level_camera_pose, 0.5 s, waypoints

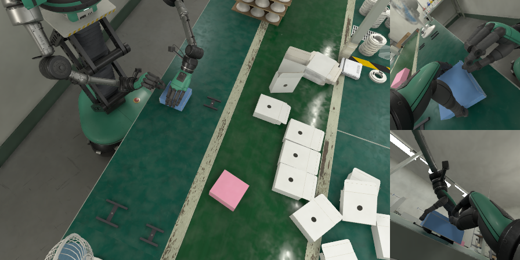R -88 975 801, 92 14 -37, 13 -99 -5, 0, tips 15 37 124, 16 58 125, 7 43 75, -10 40 66, -22 39 60. L -30 1008 778, -8 100 -2, 47 6 88, 96, tips 14 17 120, 21 -112 121, 4 -109 123, -13 -107 121, -27 -103 103. Base. Camera 1039, 5 86 50, 100 -6 0
R478744450592514463513401495000t500500500i500500500m500500500r500500500l500500500 L492752444492600498547506588096t500500500i500500500m500500500r500500500l500500500 B500500500

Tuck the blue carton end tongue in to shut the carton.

R477748450592511463510401496000t500499501l500500499 L492753445492600499547505588096t500494502i500507503m500502501r500504502l499496497
